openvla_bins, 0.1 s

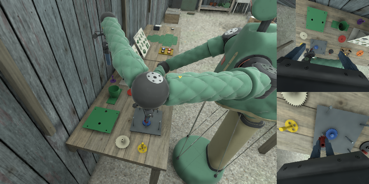R 59 188 1038, -1 76 65, -24 -64 73, 16. L -155 -205 891, -1 75 66, 24 -63 73, 110. Base. Camera 944, 2 -75 -66

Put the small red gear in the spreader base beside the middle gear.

127 131 131 128 128 128 0 128 128 128 128 128 128 255 128 128 128
